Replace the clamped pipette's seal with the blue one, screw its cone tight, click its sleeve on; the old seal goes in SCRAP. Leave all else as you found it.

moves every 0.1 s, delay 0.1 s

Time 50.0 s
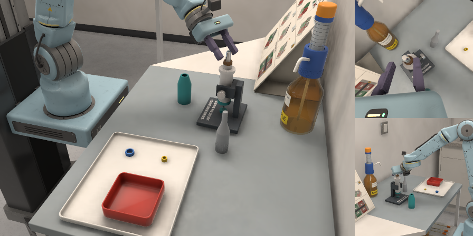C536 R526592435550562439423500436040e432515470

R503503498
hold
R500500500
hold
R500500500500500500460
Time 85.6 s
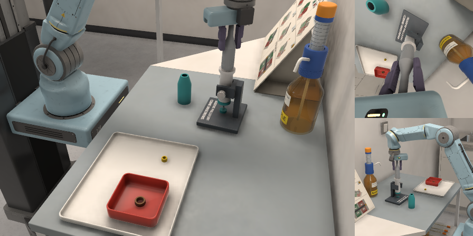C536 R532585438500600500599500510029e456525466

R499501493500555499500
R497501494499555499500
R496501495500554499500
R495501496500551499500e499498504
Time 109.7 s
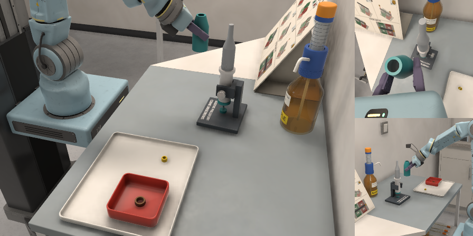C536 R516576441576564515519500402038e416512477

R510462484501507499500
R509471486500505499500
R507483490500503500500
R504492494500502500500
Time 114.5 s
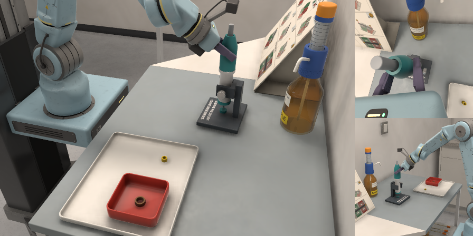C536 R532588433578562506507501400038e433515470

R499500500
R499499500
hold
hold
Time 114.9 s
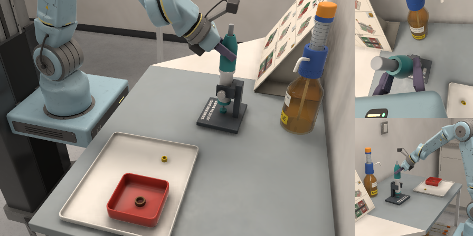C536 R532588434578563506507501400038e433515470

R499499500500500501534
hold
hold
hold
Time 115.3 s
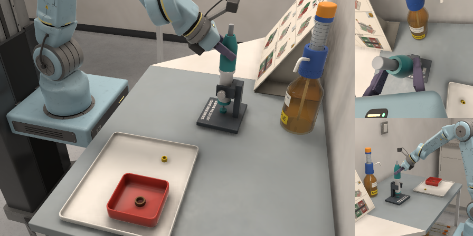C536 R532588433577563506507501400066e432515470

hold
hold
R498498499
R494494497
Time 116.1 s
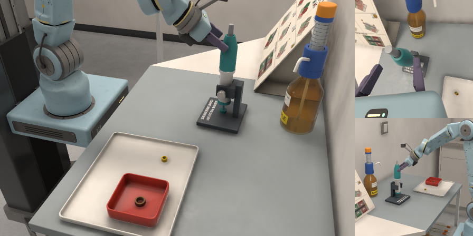C536 R523578431577563506507501400072e423513473

R474466496
R477468496
R482475497
R487483498
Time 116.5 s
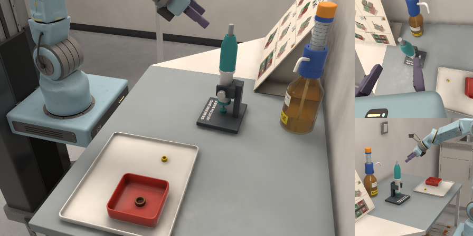C536 R513565430577564506507501400072e414512477

R493490499
hold
hold
hold
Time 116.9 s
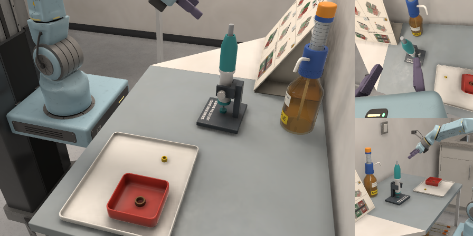C536 R510562429577564506507501400072e410511479

hold
hold
hold
hold
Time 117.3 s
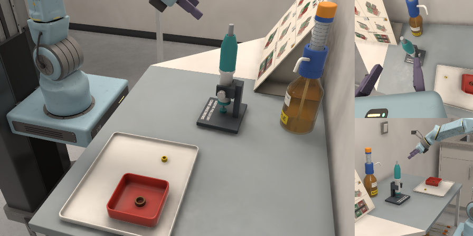C536 R511562429577564506507501400072e410511479

hold
hold
hold
hold
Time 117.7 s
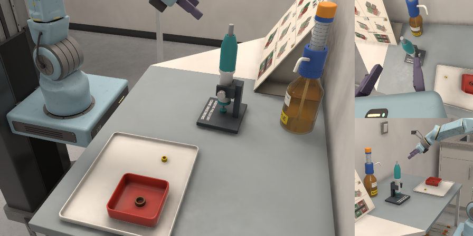C536 R511562429577564506507501400072e410511479

done
